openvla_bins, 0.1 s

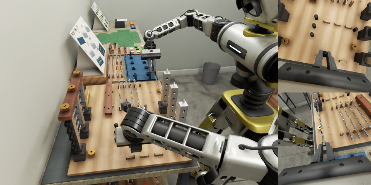R 77 -128 1031, 9 98 -17, -99 8 -10, 12. L -18 176 617, -5 50 87, 99 -7 10, 14. Base. Camera 1419, -1 -82 -57

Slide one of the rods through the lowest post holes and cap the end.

128 128 128 128 128 128 0 136 129 126 143 127 129 0 128 128 128
